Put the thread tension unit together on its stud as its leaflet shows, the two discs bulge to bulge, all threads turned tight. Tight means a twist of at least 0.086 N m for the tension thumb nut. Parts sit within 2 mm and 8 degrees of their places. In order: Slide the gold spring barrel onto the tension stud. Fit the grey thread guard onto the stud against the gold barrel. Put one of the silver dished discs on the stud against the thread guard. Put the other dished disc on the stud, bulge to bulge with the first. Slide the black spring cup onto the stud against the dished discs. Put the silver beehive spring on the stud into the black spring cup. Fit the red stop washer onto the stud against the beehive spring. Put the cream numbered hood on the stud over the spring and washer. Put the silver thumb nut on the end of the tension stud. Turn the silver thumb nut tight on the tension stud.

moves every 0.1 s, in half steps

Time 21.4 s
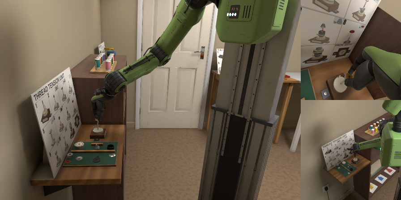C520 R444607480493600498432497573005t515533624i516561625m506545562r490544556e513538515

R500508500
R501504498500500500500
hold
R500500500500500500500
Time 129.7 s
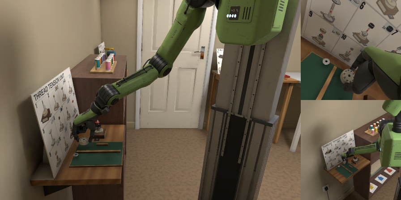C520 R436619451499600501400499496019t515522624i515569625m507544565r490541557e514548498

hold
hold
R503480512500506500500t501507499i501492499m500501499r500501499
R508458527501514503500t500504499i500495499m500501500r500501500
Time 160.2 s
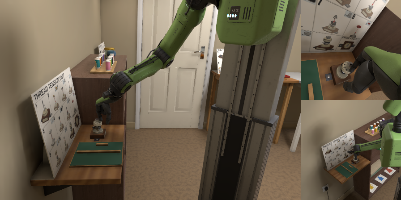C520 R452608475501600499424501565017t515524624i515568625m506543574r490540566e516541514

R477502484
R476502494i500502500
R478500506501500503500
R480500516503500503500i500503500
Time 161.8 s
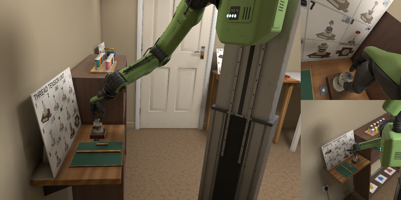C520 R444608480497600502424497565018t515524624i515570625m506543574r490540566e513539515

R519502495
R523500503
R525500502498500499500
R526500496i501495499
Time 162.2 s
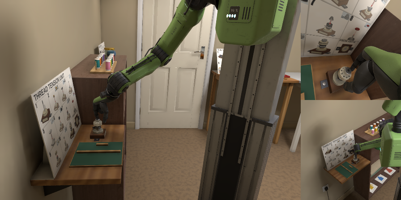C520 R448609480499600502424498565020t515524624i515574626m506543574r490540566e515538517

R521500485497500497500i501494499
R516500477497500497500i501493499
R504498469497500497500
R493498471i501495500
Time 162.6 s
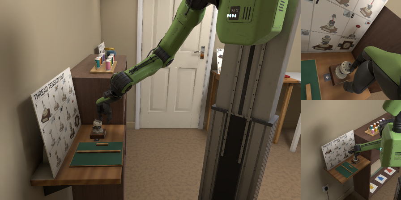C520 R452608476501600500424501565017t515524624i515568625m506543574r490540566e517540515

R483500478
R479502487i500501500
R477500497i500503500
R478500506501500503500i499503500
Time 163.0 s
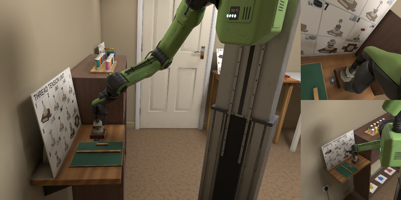C520 R448608473501600499424501565016t515524624i516566625m506543574r490540566e515542511

R481500514503500503500i499505501
R486500522i499506501
R495502526503500503500i499506501
R503502529i498507501
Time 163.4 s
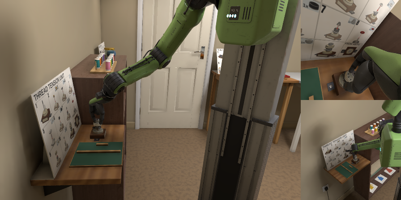C520 R444608475499600501423499564017t515524624i516569625m506543574r490540566e513540512

R503498529503502503500
R497496523503502503500i498501500
R494496508i500498500
R495498502i501497499
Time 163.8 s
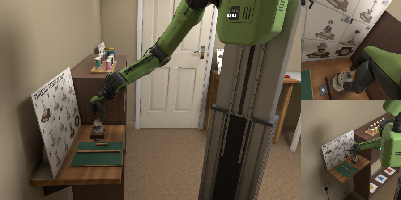C520 R444608480497600502424496565019t515524624i514573626m506543574r490540566e513538515

hold
Ri500498500
hold
Rt500496501i500505501m500500504
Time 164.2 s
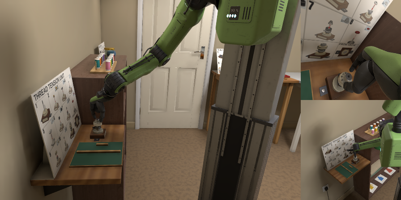C520 R444608480497600502424496565018t515524624i515570625m506543574r490540566e513538515

Rt499485502i502516502m499504521
R501500498t500476501i504526500m498525542
Rt500473499i505525499m499548545
Rt501478497i506518497m501556527
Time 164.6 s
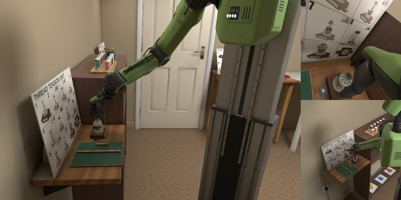C520 R444608480497600502424496565065t515501626i519596626m504566617r490540566e513538515

Rt500487497i505510498m502534508
Rm501519500
hold
Rm500505500
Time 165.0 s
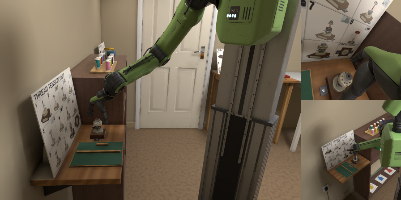C520 R444608480497600502424496565096t515488623i524605624m506605626r490540566e513538515

R500500500500496500500t500511502i500494501m500493500
R500504500500486500500t500517502i500488501m500489500
R499506502500474500500t500516501i500489500m500489500
R500504500500460500500t500511500i500493499m500489500
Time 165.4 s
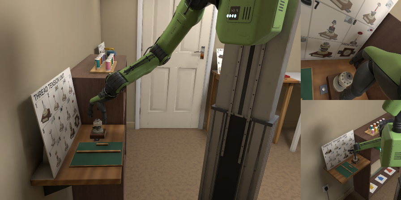C520 R444609480497600502418496557076t515503625i523593626m506596626r490540566e513537517

R500502500502452501500t500510499i500492499m500489499
R500500500501448503500t500514500i500489500m500488500
R502500501499446502500t500513500i500489500m500488500
R502500501498446504500t500511500i500488500m500488500
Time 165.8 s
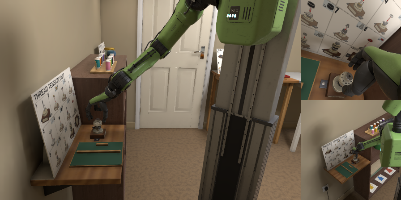C520 R444609480495600502403495523049t515518625i523582625m506581625r490540566e514530526

R502498501499450502500t500507500i500488500m500488500
R502498501499460502500t500501500i500490500m500495500
R501500498499472502500t500502500m500495500
Rt500503499i500498499m500498499
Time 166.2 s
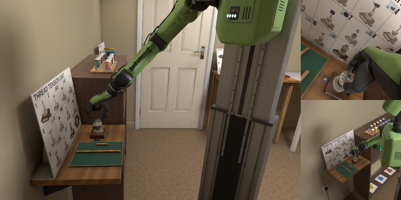C520 R444609480493600499400493493032t515523625i523569626m506571625r490540566e512523531

R500500500t500499500i500499500m500499500
R502500501500500500500t500502500i500498500m500499500
Rt501507498i500495499m500496499r500501498
Rt500505500i500495500m500495500r500501500
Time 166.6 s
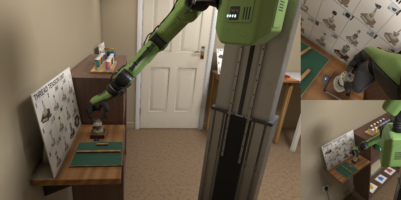C520 R444609480493600499401493492029t515525624i523568625m506569625r490540566e512522531

hold
Rt500501501i500497501m500497501r500500501
Rt500503500i500496500m500496500
R498500499500504500500t500504500i500495500m500495500
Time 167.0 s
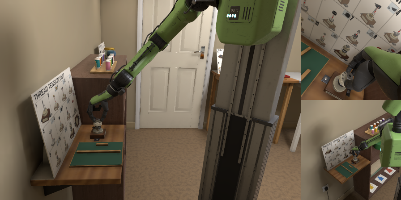C520 R444609480493600499401493492018t515530624i523562626m506563625r490541566e512522531

R498500499500518500500t500504500i500499500m500495500
R500500500501534498500t500499500m500495500
R498500499502552496500t500502499i500497499m500499499
R498500499500564496500t501512496i499491497m500495497r500500498
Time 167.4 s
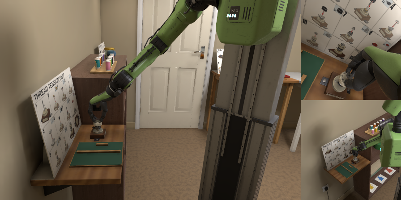C520 R443609480494600501401494515015t515530624i524562626m506560626r490541566e513528527

R499500497499568497500t503522493i498487496m500491495r500500497
R501500498499570497500t505526490i497486495m500489494
R500498500499570497500r500500497
R498498499501570498500m499489495r500500497
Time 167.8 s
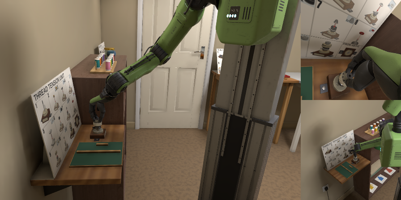C520 R444609480497600502421497562011t513533624i524560626m507559625r490541563e513538516

R498498499500570500500t506523491
R498498499501566503500r500500497
R500498500502554501500
R500498500502536501500
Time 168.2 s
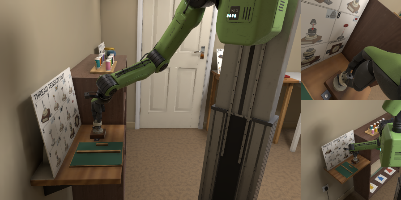C520 R444609480498600503457496590010t512533623i524560626m506558624r490541559e510544503

R500498500502518501500t508522492m500491496r500501497
Rt508520493i498487495m500493497
Rt508519493
Rt509522492i497486495m500492496r500501499
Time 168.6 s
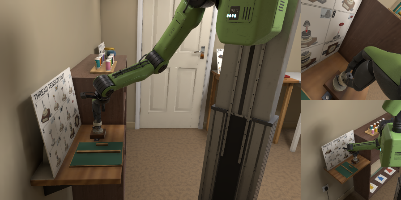C520 R444609480498600504464495593011t513533624i524560626m506558624r490542556e509544501

R498498499t507517495i497488496m500495498
Rt504510497i499493498m500497499
Rt500502500i500499500m500499500r500499500
Rt500499500i500501500m500501500
Rt500498500i500502500m500503500
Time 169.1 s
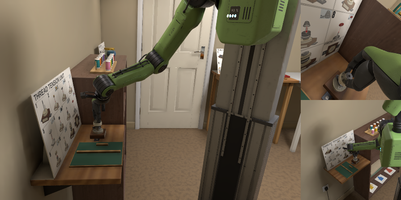C520 R444609480498600504464495593014t513531624i524562626m506559625r490542556e509544501

Rt500497499i500504499m500504499
Rt501495500i500507500m500507500r500500502
Rt501494500i500506500m500509500r500499505
Rt502497501m500506501r500498506
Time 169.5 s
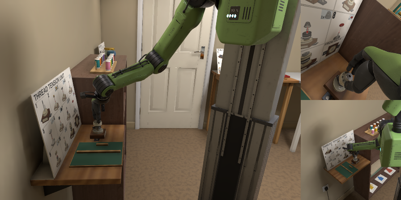C520 R444609480498600504464495593027t514525624i524568626m506568625r490541559e509544501

Rr500499506
Rt501500500r500500505
R500500500500496500500i499500500
R500500500498486499500r500500502
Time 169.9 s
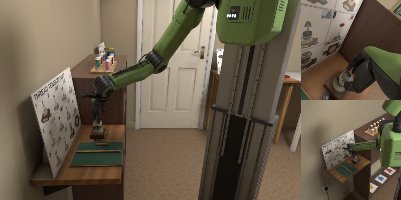C520 R444609480498600504462496592029t515525624i524569626m506569625r490540565e509544501

R500500500498472499500
R502500501498456499500
R502500501498444499500
R500500500500442500500
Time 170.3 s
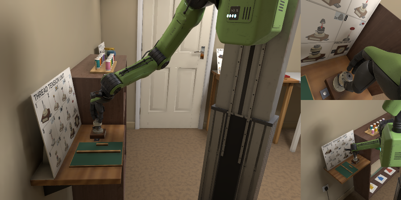C520 R444609480498600503433497575029t515525624i523569626m506569625r490540566e512541510

R500500500500442500500
R501500498502442501500
R501500498501442503500
R503500499501442503500
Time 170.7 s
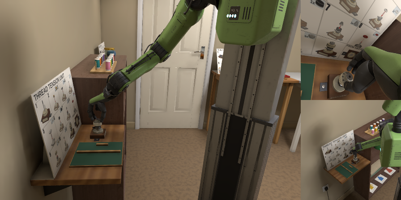C520 R443609480496600502408495540029t515525624i523569626m506569625r490540566e514535520

R502500501501446503500
R502500501499458502500
R501500498499472502500t500504500i500494500m501495500
R501500498499486502500
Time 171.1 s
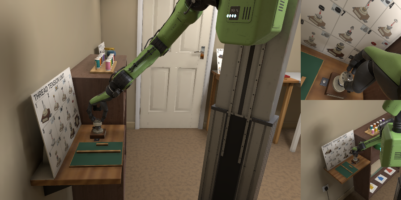C520 R444609480494600502401494513024t515527624i523566626m506566625r490540566e513528527

Rt500504500i500494500m500495500
Rt500504500i500494500m500495500
Rt500504500i500494500m500495500
Ri500493499m500495500
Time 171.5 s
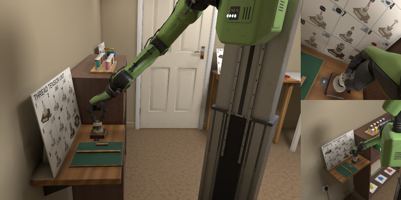C520 R444609480494600501401494513016t515530624i524561626m507561626r490540566e513527528

R500502500500500500500i500496498m500498499
Rt501512496i499493497m499495497r500500498
Rt502522492i498489496m499491495r500500497
Rt503525490i497487495m499489495
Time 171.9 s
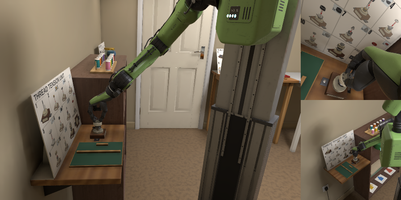C520 R444609480494600501401494513012t515533624i524559626m506559625r490540563e513527527

Rt502524491i497486495r500500497
R500498500r500500497
R500498500500506500500
R500500500500518500500i497486495r500500497
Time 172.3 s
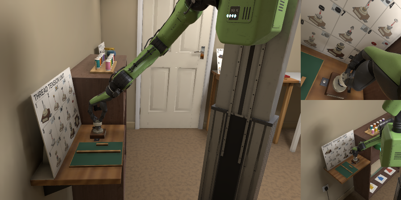C520 R444609480494600501401494516011t515532624i524559626m505559624r490540560e513528527

R500500500499536497500
R500500500499554497500r500501497
R500500500499564497500
R499500502499568497500
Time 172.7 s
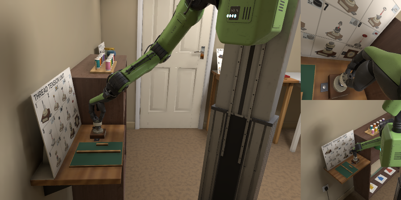C520 R443609480497600502415496553011t512533624i524557625m505559625r490541557e514535520

R501500503501570498500t507524491m500489495r500501499
R501498503501570498500
R502498501502570501500
R502498501504570502500t508524491r499501499
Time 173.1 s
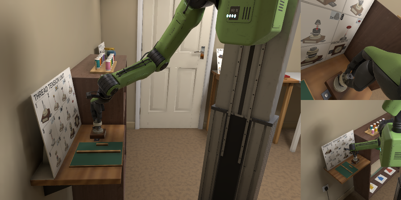C520 R443609480498600503453496588011t511533624i524557625m506560625r490542556e511542506

R504500500504564502500
R504498500504552502500
R504498500504536502500t510524491
hold
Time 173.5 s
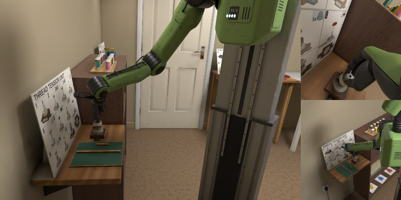C520 R443609480498600506484493599010t510533623i525557625m506561625r489543555e506545496

Rt512524491m499487494
R504500502500500500500
hold
hold
Rt508515496i497492497m500492497
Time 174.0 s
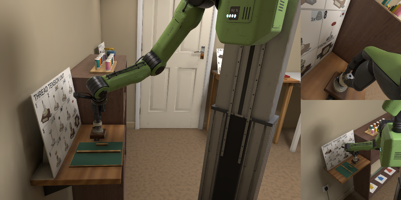C520 R443609480498600506485493599010t511533623i525557625m505560625r489543555e506545495

Rt501502500i499498500m500499500
Rt500499500i500501500m500501500
Rt500498500i500502500m500503500
Rt500497499i500503499m500504499
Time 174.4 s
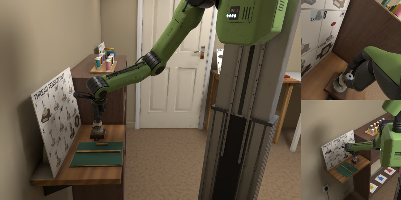C520 R443609480498600507485493599015t510531624i525559626m505562625r489543555e506545495

R503500499t501494500i500508500m500506500r500499502
Rt503493500i500510499m500505500r500499505
Rt504496501i499508500r501498507
Ri499503500m501502500r501498506
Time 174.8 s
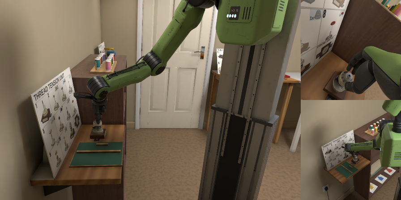C520 R444609480498600507485493599029t513524624i525569625m505568625r490541560e506545495

Ri499499500r500499505
R500498500500496500500
R499498502498484499500r500500502
R499500502496470498500
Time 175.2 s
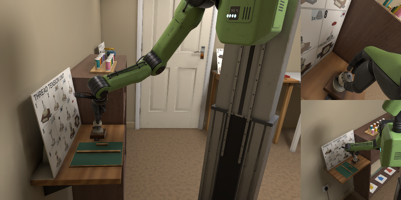C520 R444609480498600506480494598029t514524624i524568625m506569625r490540565e507545497

R499500502496454498500
R499500502496444498500t501500500
R500500500498440499500
R501500498499440497500
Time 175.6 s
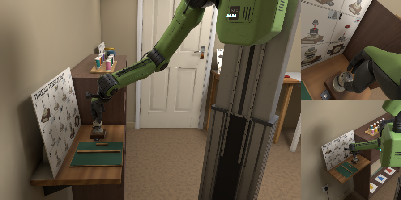C520 R444609480498600503445496583029t515524624i524568625m506569625r490540566e511542507

R501500498500440500500
R500500500500440500500
R502500501501440503500
R502500501501440503500
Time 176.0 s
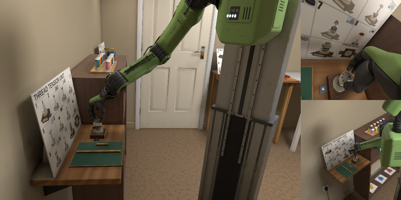C520 R443609480497600503414496551029t515524624i524568625m506569625r490540566e513536519

R503502499501440503500
R501502498499440502500
R501500498498440504500
R502498501498444504500
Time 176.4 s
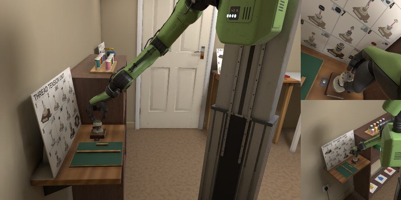C520 R443609480494600501401494509029t515524624i524568625m506569625r490540566e513527528

R502500501499456502500
R502500501499470502500t500505500i500496500m500495500
hold
R500500500500496500500t500505500i500496500m500495500
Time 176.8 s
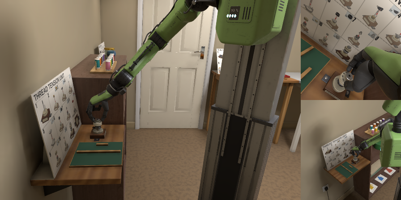C520 R444609480493600499401493485022t515528624i524565625m506565625r490540566e511521532

Rt500505500i500495500m500495500
Rt500504500m500495500
Rt500504500i500495500m500495500
Rt500502499i500499499m500499499
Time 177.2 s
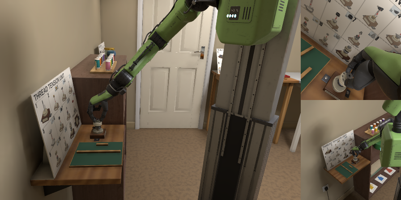C520 R444609480493600499401493485015t515531625i524561625m506561625r490540565e511521532

Rt501512496i499495498m500495497r500500499
Rt502521492i498491496m499491495r500500497
Rt502525490i498488496m499488495
Rr500500497
Rr500500497
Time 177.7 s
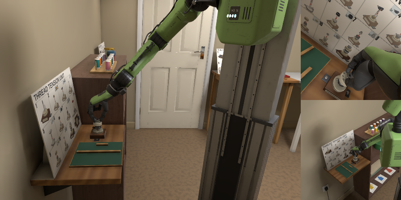C520 R444609480493600499401493485011t515534624i524560625m506559625r490540562e511521532

R498498499500506500500
R498498499500518500500r500500497
R498498499499536497500m500490495r500501497
R498500499499554497500
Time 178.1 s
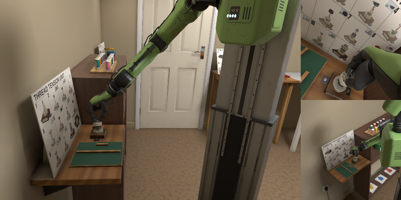C520 R444609480494600500400494503011t513533624i524559625m506560625r490541558e512524530

R498500499502566496500
R498500499502570496500t507524491r500501498
R497500501499572497500
R499498502499570497500t511524491m499488494r500501499
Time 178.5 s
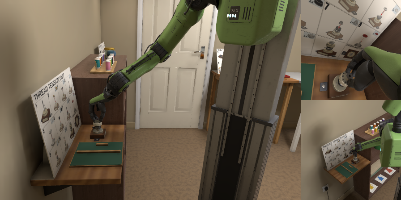C520 R444609480497600502414496552009t509534623i525559625m506558624r490542556e514535520

R498498499499570497500
R498498499500570500500t513523491i497489496m499491496r500501500
R499498497500566500500
R496496494501552503500t515522491i497487495m500497499
